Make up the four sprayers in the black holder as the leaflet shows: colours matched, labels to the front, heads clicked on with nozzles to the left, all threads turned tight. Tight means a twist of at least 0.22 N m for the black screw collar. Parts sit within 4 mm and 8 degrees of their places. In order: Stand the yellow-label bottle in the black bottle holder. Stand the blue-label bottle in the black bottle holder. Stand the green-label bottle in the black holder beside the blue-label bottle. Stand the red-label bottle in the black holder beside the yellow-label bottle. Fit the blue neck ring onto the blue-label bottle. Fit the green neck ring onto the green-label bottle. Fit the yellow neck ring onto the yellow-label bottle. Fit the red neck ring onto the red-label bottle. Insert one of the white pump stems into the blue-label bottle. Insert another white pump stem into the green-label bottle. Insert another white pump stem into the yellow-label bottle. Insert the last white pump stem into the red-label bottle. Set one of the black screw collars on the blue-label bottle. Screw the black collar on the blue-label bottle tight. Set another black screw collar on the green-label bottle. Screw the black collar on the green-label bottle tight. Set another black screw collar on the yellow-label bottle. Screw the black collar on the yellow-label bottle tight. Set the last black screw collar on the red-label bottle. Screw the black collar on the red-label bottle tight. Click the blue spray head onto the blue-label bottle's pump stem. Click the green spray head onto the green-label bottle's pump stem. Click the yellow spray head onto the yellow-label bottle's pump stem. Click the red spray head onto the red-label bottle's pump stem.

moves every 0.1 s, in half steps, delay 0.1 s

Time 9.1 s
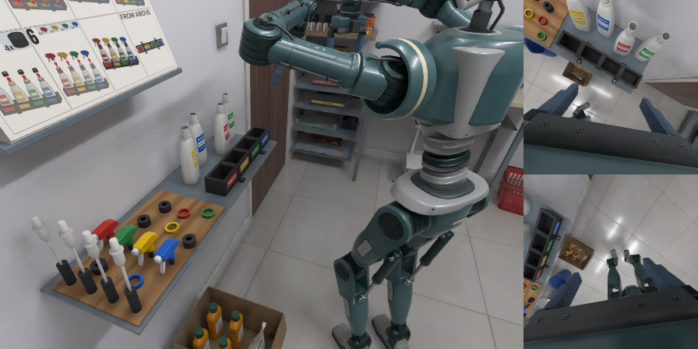C534 R571563527500600499591501542110e644521542 L512574506466594503509500600110e499533437

B486521476
B487518479
B490515483
B492512487
B494509491
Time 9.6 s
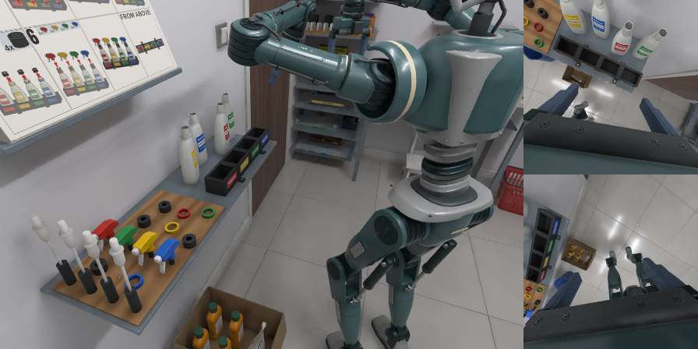C534 R572563521500600499594501535110e646521530 L511574505466594505517500599110e493533438

B496505494
hold
hold
hold
hold
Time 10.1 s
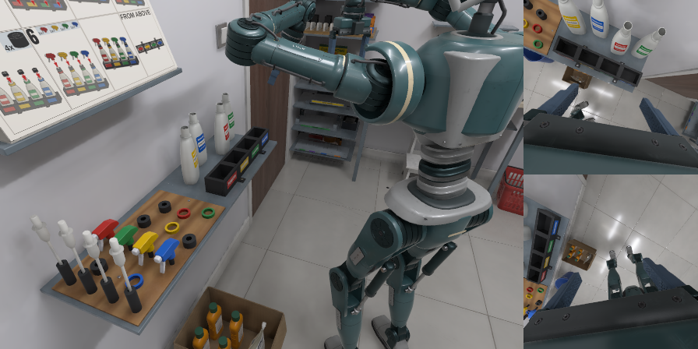C534 R572563521500600499594501533110e646521527 L511574505466594506518500598110e491533438

hold
L479506488500498500460
L456514477500498500460
L429522462500496500460
L412526452500494500500
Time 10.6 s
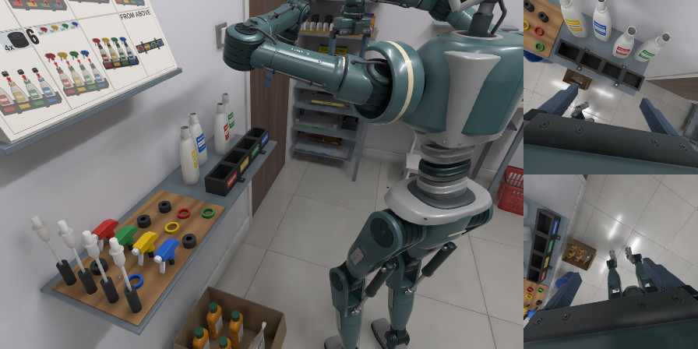C534 R572563521500600499594501533110e646521527 L505576502466594506517500598110e490535434

L404528445500492500460
L403528447500492500460
L403528447500492500460
L401528446500492500466
L401530446500492500500
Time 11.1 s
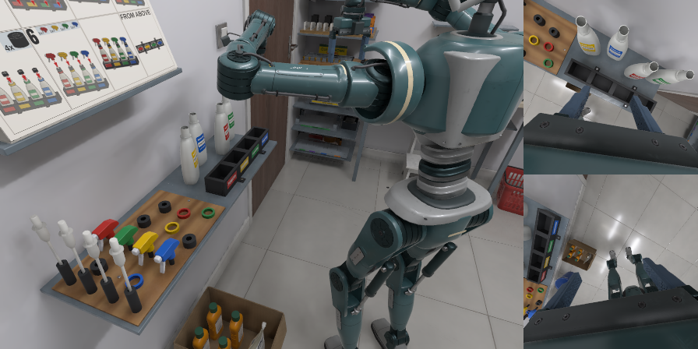C534 R572563521500600499594501533110e646521527 L479583488466594504510500599068e488545415

L401530446500492500500
L403530447500494500500
L405532448500494500500
L409532450500494500500
L417532456499494502500
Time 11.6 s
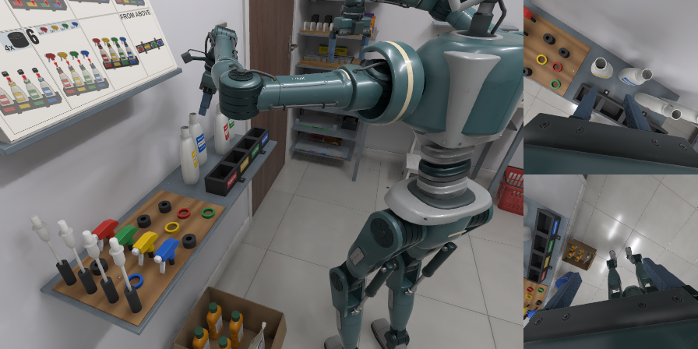C534 R572563520500600499594501533110e646521527 L453591475467594501504500600047e490551403

L443534471499496502500
L469532485
L489520495502498501500
L496508498
hold
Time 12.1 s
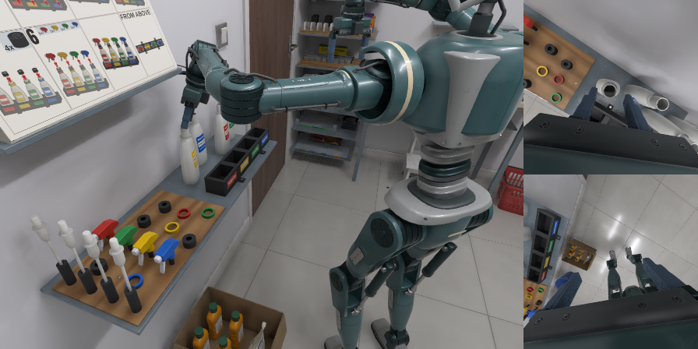C534 R572563521500600499594501533110e646521527 L442598469466594501501500600047e491552400

hold
L502500501
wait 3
L494514499498496499500
L487528498498494499500
L487536498
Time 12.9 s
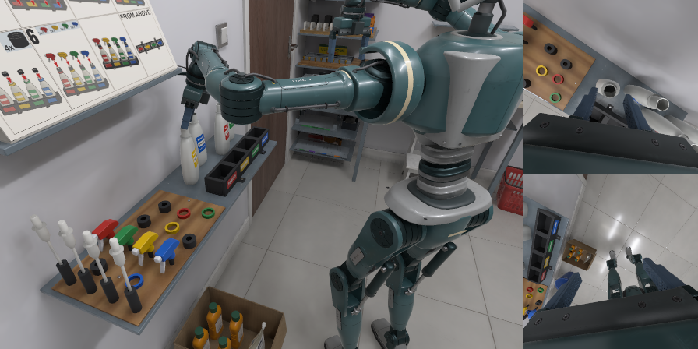C534 R572563520500600499594501533110e646521527 L442599469466594500500500600047e491552400

L494532499500498500500
L498520499
hold
hold
L500498500502500501468
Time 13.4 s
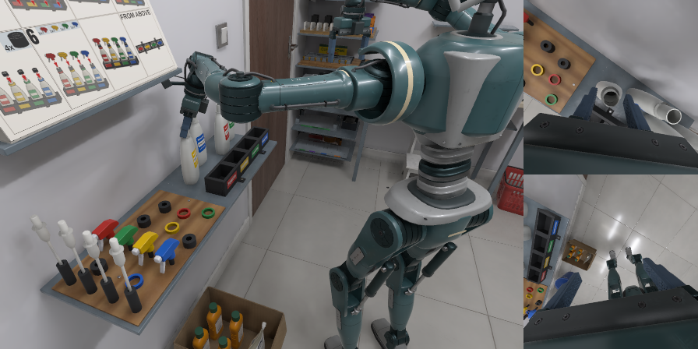C534 R572563520500600499594501533110e646521527 L440606469466594499498501600047e490552401

hold
L500500500
hold
hold
hold
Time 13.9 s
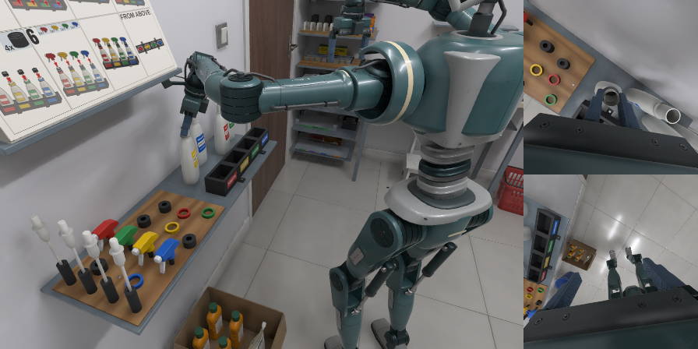C534 R572563520500600499594501533110e646521527 L440605469466594499498500600025e490552401

hold
hold
L504480502498502499500
L509458504498504499500
L533440515500510500500
L557436525500518500500
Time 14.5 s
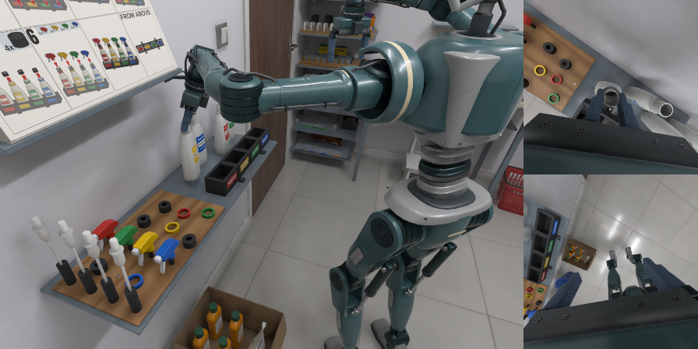C534 R571563521500600499594501533110e646521527 L442600469466594500500500600025e490552401

L579438535500524500500
L588446542500528500500
L597458544500528500500
L601470544500528500500
L594484540500524500500
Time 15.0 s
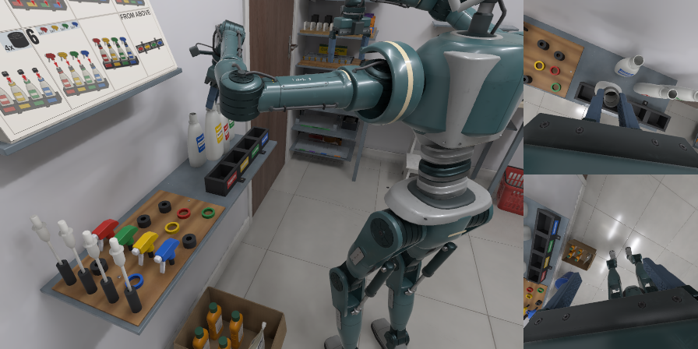C534 R572563521500600499594500533110e646521527 L464586479466594508522500597025e490551401

L579498533500520500500
L553516523498514499500
L528526511
L509520504501502498500
L502508501
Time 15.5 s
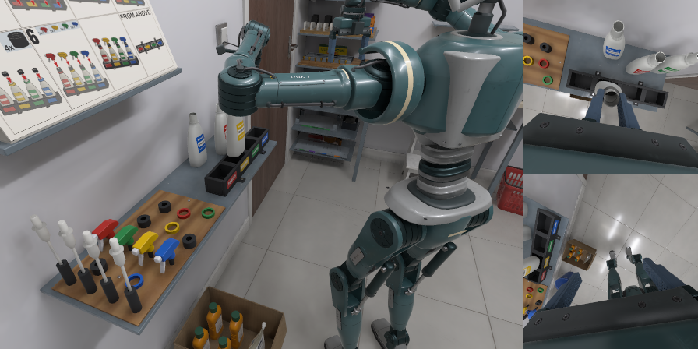C534 R572563521500600499594501533110e646521527 L479588485468594511535501594025e489550405

hold
hold
hold
L496520500
L491542500
L492562498
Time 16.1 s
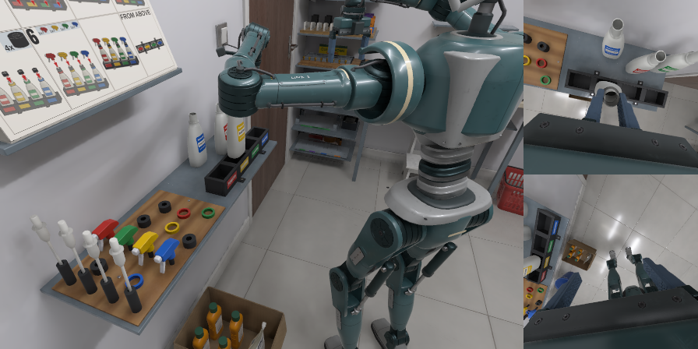C534 R572563520500600499594501533110e646521527 L479590485468594512535500594025e489550405

L497566501
L500554500
L502534501
L502516501
hold
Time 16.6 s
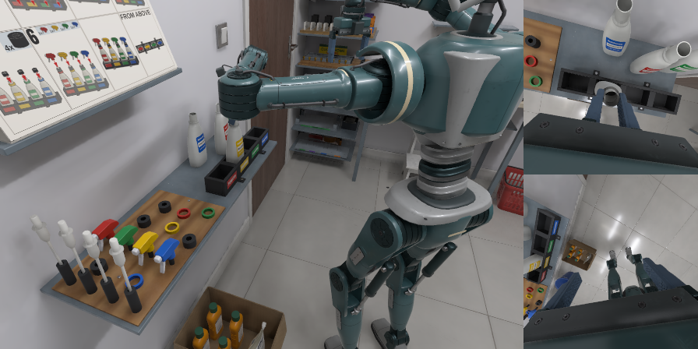C534 R572563520500600499594501533110e646521527 L478604485468594511535501594025e490552404

hold
hold
L499500502500500500500
hold
hold
hold
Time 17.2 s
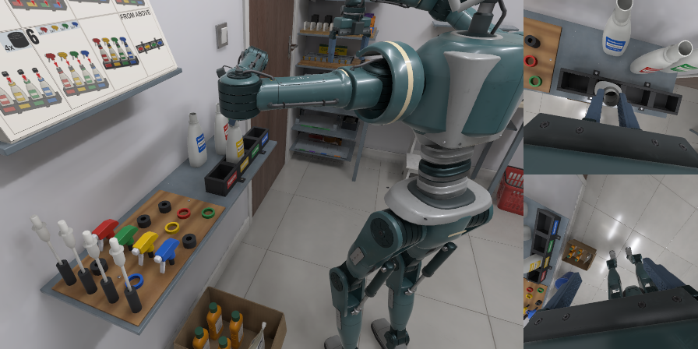C534 R572563520500600499594501533110e646521527 L478604485467594511535501594025e489552404

L500500500
hold
hold
hold
L500500500500500500523
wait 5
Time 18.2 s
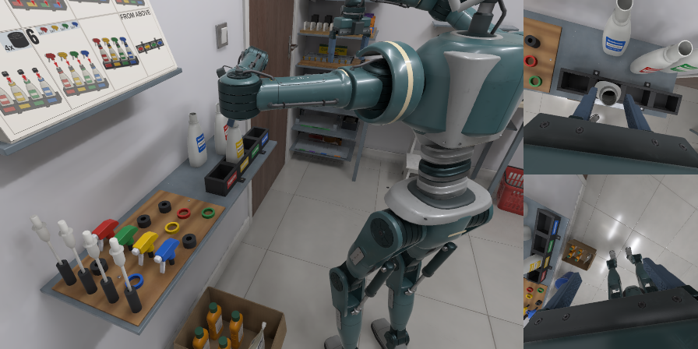C534 R572563520500600499594501533110e646521527 L478604485467594511535501594048e489552404

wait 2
L500478500
L498456499
L488450503
L472458509
L440470518501500498500
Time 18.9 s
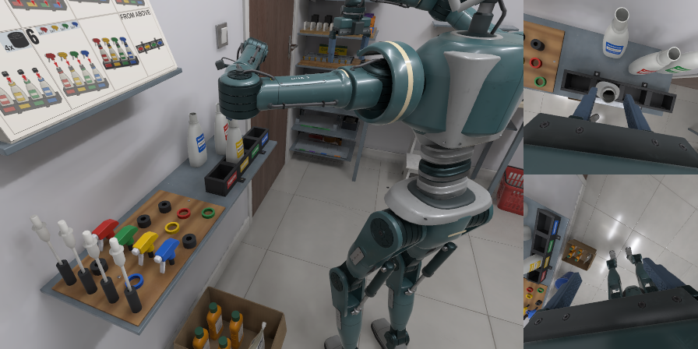C534 R572563520500600499594501533110e646521527 L476596485467594511535501594048e489551405

L413480525
L398490529500498500500
L392496531
L397504531
L408510525502500501500
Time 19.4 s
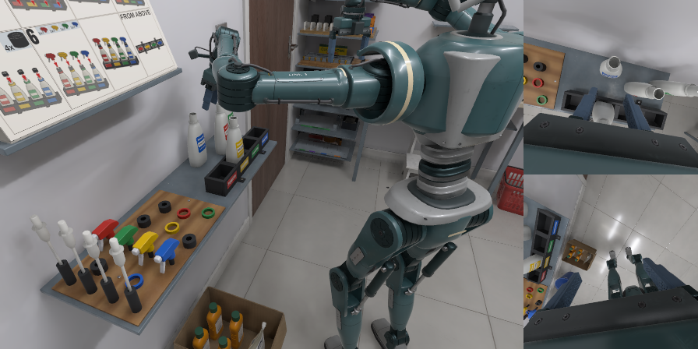C534 R572563520500600499594501533110e646520527 L455592492468594511534500594048e488550412

L437520516
L467526509
L488520503
L495508502
hold
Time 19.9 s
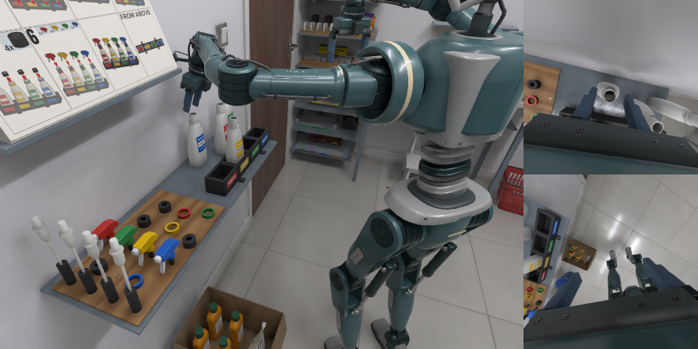C534 R572563521500600499594501533110e646520527 L441596496468594512534499594048e487550420

L500502500
hold
hold
hold
L504520500
L507538499498500499500
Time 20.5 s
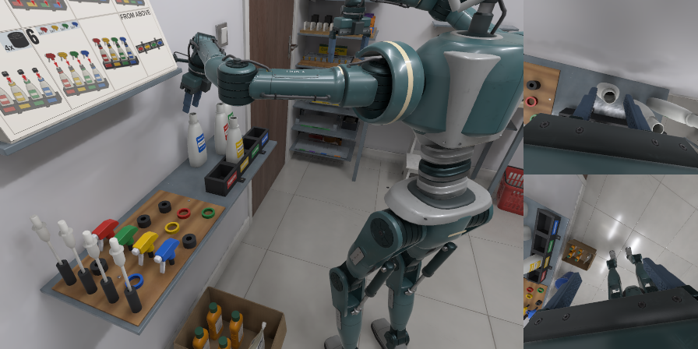C534 R572563520500600499594501533110e646521527 L441597496468594512534499594048e487550420

L505544498
L502538501
Re500500500 L502524501e500496500
hold
hold
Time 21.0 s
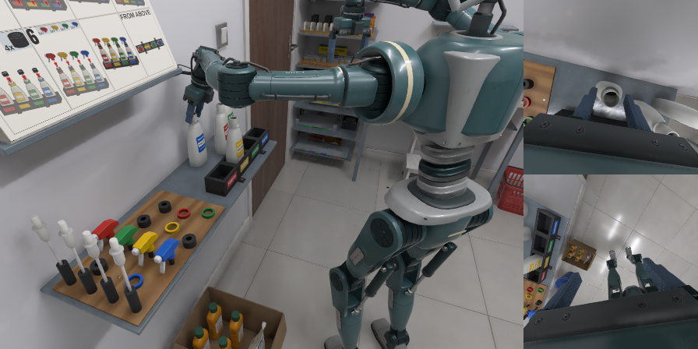C534 R572563520500600499594501533110e646520527 L442606496468594512534500594048e487551419

L500500500500502500468
hold
hold
hold
hold
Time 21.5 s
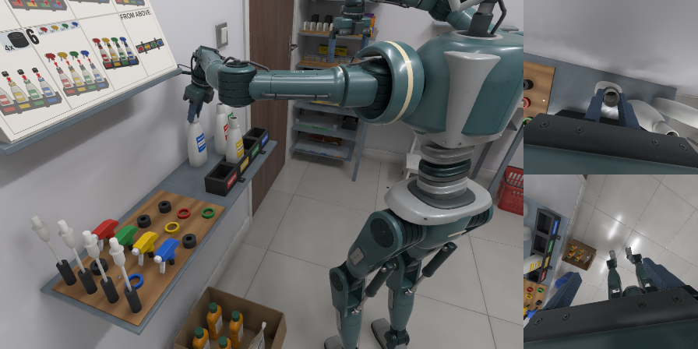C534 R572563520500600499594501533110e646521527 L442606496468594512535500594026e487551419

hold
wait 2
L501476498
L504450497
L515424496
L528410493
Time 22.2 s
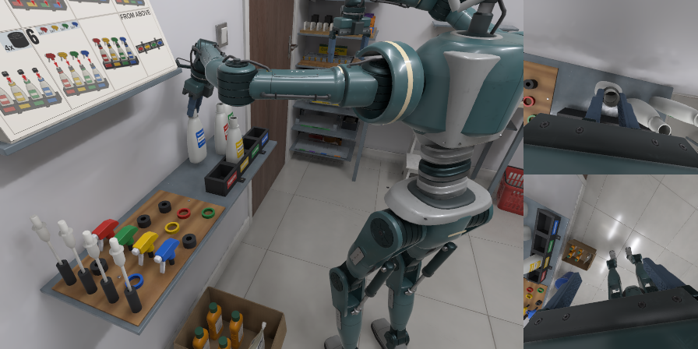C534 R572563520500600499594501533110e646521527 L443599495468594512535500594025e487550419

L543404494
L555406495
L565412502
L574422513500498500500
L581436530
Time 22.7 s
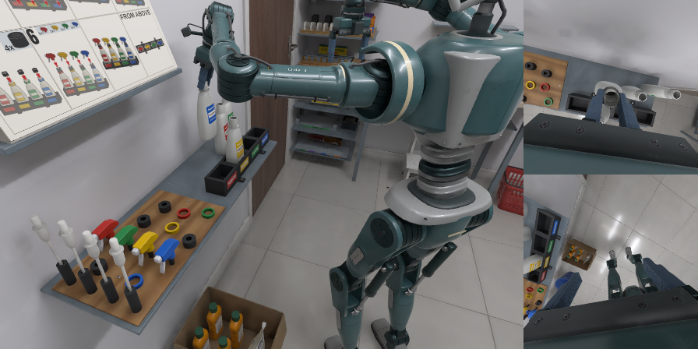C534 R572563520500600499594501533110e646521527 L456575494468594512535500594025e488547417

L585450545e502470543
L582476561e503474559
L578498573e505482564
L573520579500502500500
L568532581
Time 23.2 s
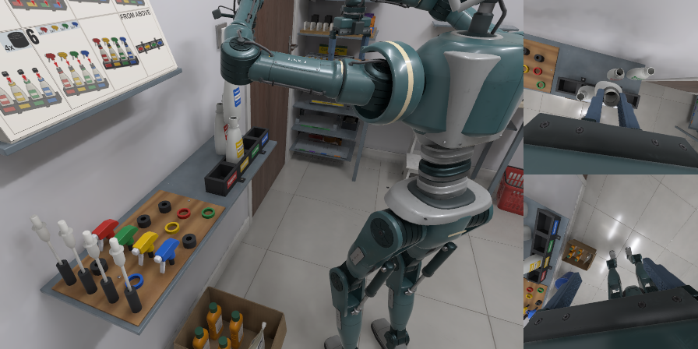C534 R572563520500600499594500533110e646520527 L477568509468594512534500594025e488541430

L563542581
L560548579
L552554571
L545558564e519508558
L529554542
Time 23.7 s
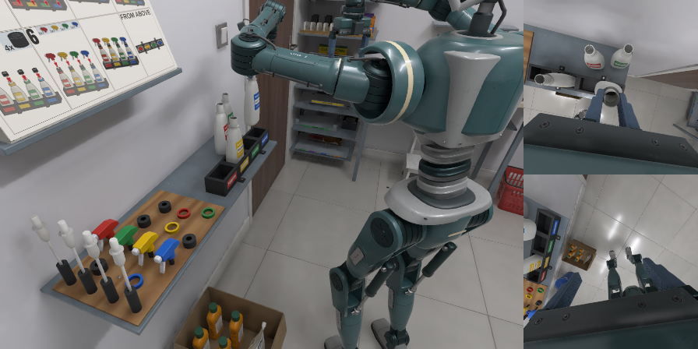C534 R572563521500600499594500533110e646520527 L494582530468594511535500594025e493542452

L515544520
L505526504
L502510501
hold
hold
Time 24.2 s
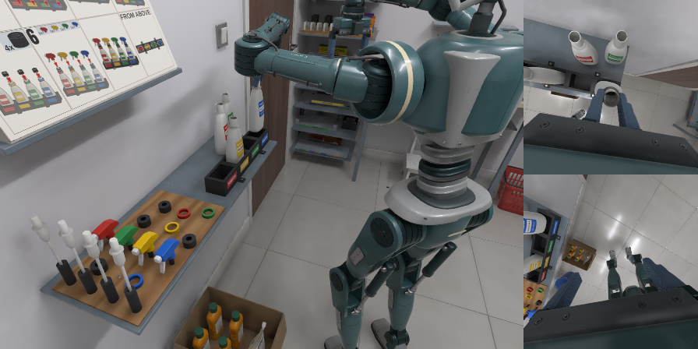C534 R572563520500600499594501533110e646520527 L496588533468594512535500594025e494544454

hold
hold
L501522498499502502500
L504548497500504504500
L503568499
L502568501500502500500
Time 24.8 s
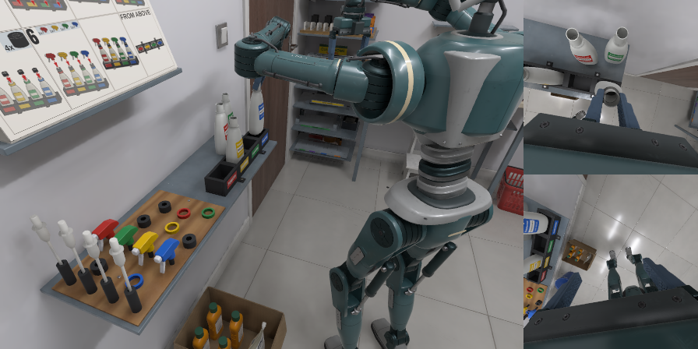C534 R572563520500600499594501533110e646520527 L497593532467594512536501593025e494546454

L500554500
L500536500
L502518501
hold
hold
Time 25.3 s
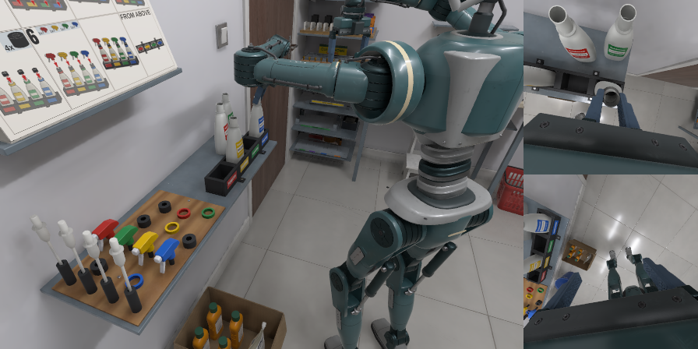C534 R572563520500600499594501533110e646520527 L497605532467594512537501593025e494551454

L500502500
L500500500500500500500
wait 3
L499500502500500500523
hold
hold
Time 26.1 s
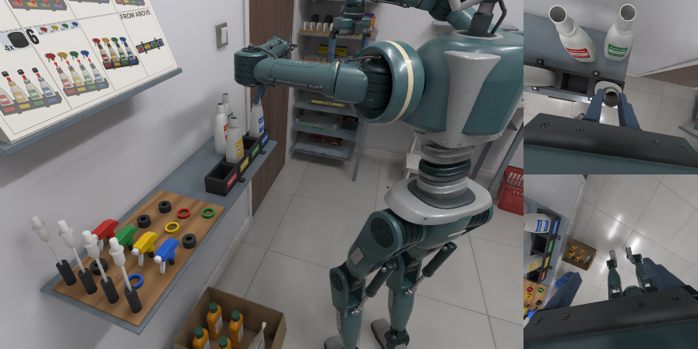C534 R572563520500600499594501533110e646520527 L497605532467594512537501593030e494551454

hold
hold
hold
hold
hold
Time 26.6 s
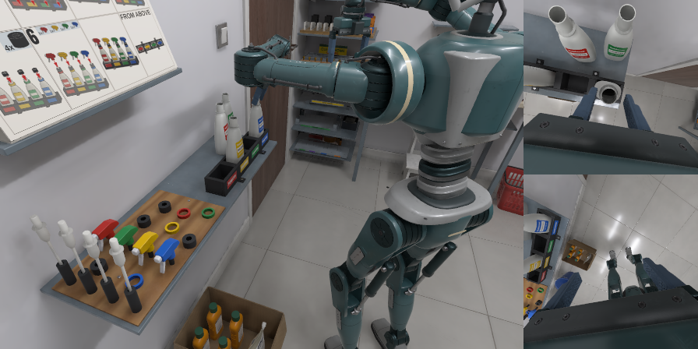C534 R572563520500600499594501533110e646520527 L497605533467594512537501593048e494551454

hold
L501478498
L498456499
L490450502501500498500
L479458508
L452468517500498500500
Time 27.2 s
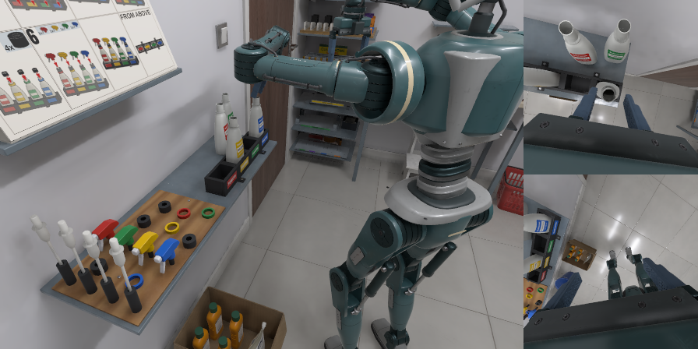C534 R572563520500600499594501533110e646520527 L495597533468594512537500593048e494549453

L427480527500496500500
L410490535501494498500
L405496537501494498500
L410504535500496500500
L424512530500496500500
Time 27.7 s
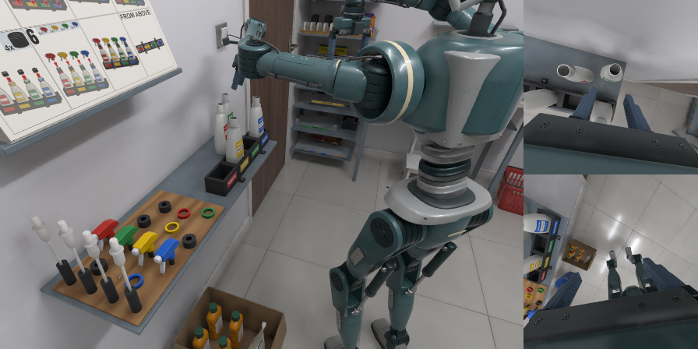C534 R572563520500600499594501533110e646520527 L475593541468594511533500594048e496547459

L448520520
L473526509e508506511
L489518504e502500505
L497508501
hold
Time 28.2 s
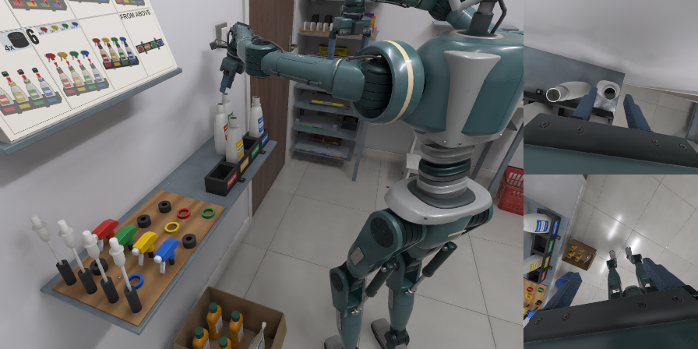C534 R571563520500600499594501533110e646520527 L466598544468594510532500595048e500548465

hold
hold
L497518501502494501500
L496536500502490501500
L496544500
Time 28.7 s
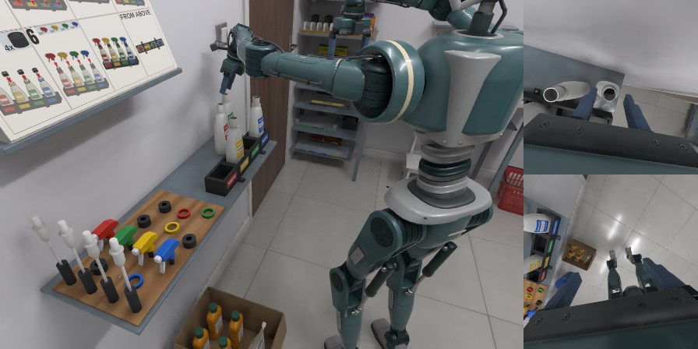C534 R572563520500600499594501533110e646520527 L465600544467594510529499596048e500549465

L497538501500496500500
L500522500
hold
hold
L500500500500500500468
hold
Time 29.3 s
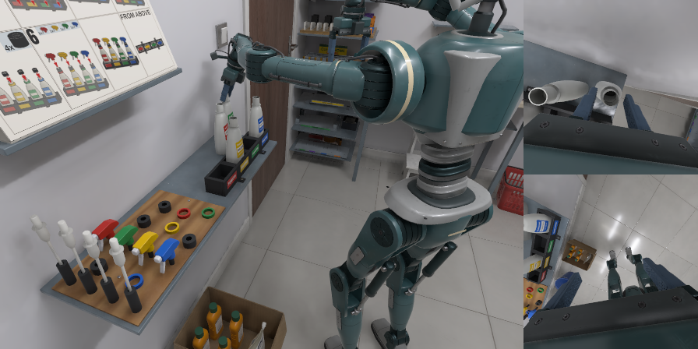C534 R572563520500600499594501533110e646520527 L465606544467594509526500597048e500552466

hold
hold
hold
hold
hold
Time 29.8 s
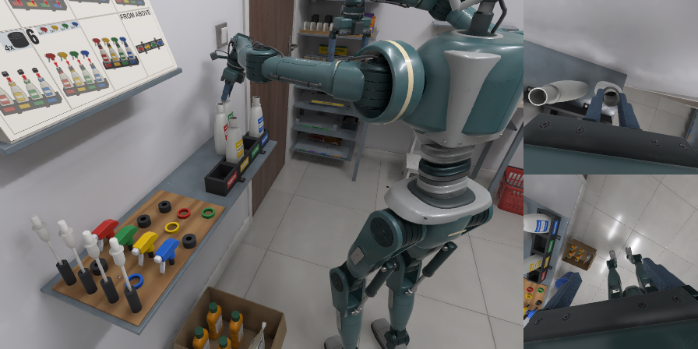C534 R572563520500600499594501533110e646520527 L465606544467594509526500597025e500552466

hold
L500476500
L504448500500502500500
L515416496
L527402491500502500500
L535394481500502500500e492450480
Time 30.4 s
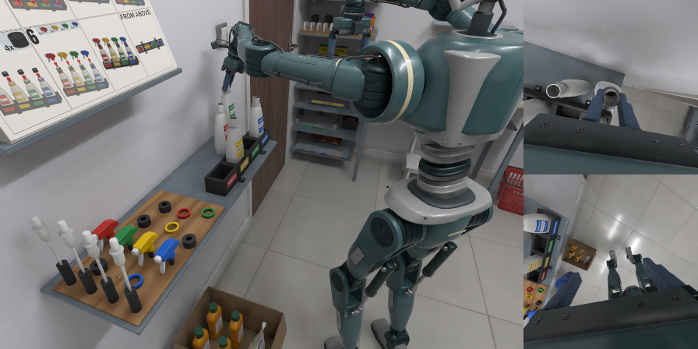C534 R572563521500600499594501533110e646520527 L467594544467594510527499596025e500549465

L542400471500504500500
L543408452500504500500
L540420435498504499500
L533444416498504499500
L529472405498504499500
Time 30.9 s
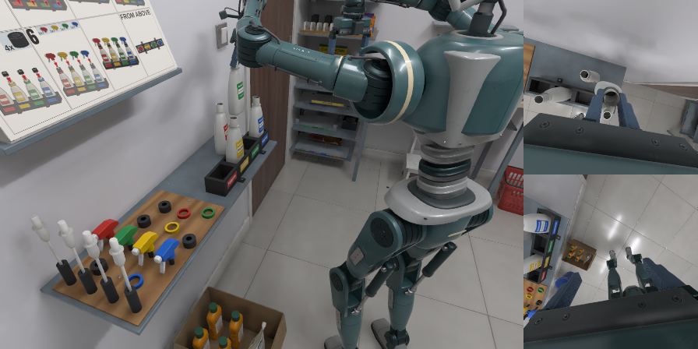C534 R572563520500600499594501533110e646520527 L477570532467594511531500595025e496539455

L528510405e470512408
L531542413498502499500e476520411
L534572432498504499500
L533586454499504497500
L523580475
